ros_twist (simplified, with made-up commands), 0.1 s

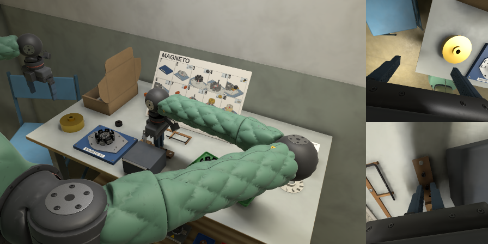R 651 -82 34, 0 0 -100, -100 4 0, 16. L 602 436 151, 0 0 -100, 0 -100 0, 110. Base. Camera -134 -546 818, 73 34 -59, 43 -90 2

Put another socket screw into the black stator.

right_twist: {linear: {x: 0.004, y: -0.003, z: -0.005}, angular: {x: -0.02, y: 0.02, z: 0.01}}
right_gripper: {position: 0.000}
left_twist: {linear: {x: 0.000, y: 0.000, z: 0.000}, angular: {x: 0.00, y: 0.00, z: 0.00}}
left_gripper: {position: 0.110}
cmd_vel: {linear: {x: 0.000, y: 0.000}, angular: {z: 0.00}}
